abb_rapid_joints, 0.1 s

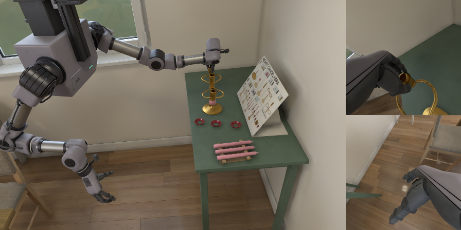R joints -46 12 132 0 -60 100, 242 -297 70, 36 55 -75, 26 -84 -48, 96, tips 15 -12 123, 26 105 124, 5 106 125, -16 106 122, -40 102 103. L joints 52 15 41 -28 -101 98, 582 526 217, 0 0 -100, 41 -91 0, 32, tips 15 -23 125, 23 -70 126, 5 -69 126, -11 -40 66, -27 -37 59. Torso joints 520. Base. Camera 784 -922 1033, -25 74 -62, 97 24 -10
T_ROB_R: MoveAbsJ [-45.9,11.8,132.0,0.0,-60.1,100.0], vmax, fine, tool0;
T_ROB_R: g_MoveTo 96.0;
T_ROB_R: Set_thumb [15.0,-12.1,123.1];
T_ROB_R: Set_index [25.9,105.5,124.4];
T_ROB_R: Set_middle [5.0,106.4,125.3];
T_ROB_R: Set_ring [-16.1,106.2,121.7];
T_ROB_R: Set_little [-39.7,102.0,103.2];
T_ROB_L: MoveAbsJ [51.9,14.8,41.5,-27.6,-101.4,98.0], vmax, fine, tool0;
T_ROB_L: g_MoveTo 31.5;
T_ROB_L: Set_thumb [15.4,-23.2,124.9];
T_ROB_L: Set_index [22.6,-70.4,125.8];
T_ROB_L: Set_middle [5.0,-69.0,125.6];
T_ROB_L: Set_ring [-11.3,-40.1,65.8];
T_ROB_L: Set_little [-27.0,-37.4,59.3];
Set_torso [520.3];
Set_base [0.0,0.0,0.0];

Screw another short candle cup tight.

T_ROB_R: Set_thumb [15.0,-12.0,123.1];
T_ROB_R: Set_index [25.9,105.4,124.4];
T_ROB_R: Set_ring [-16.1,106.2,121.8];
T_ROB_L: MoveAbsJ [49.6,15.0,45.7,-27.5,-100.6,93.7], vmax, fine, tool0;
T_ROB_L: g_MoveTo 16.6;
T_ROB_L: Set_thumb [15.4,-28.2,123.9];
T_ROB_L: Set_index [22.6,-66.4,124.8];
T_ROB_L: Set_middle [5.0,-67.8,125.3];
T_ROB_L: Set_ring [-11.5,-40.5,65.5];
T_ROB_L: Set_little [-27.4,-37.7,58.6];
Set_base [0.1,0.1,0.0];
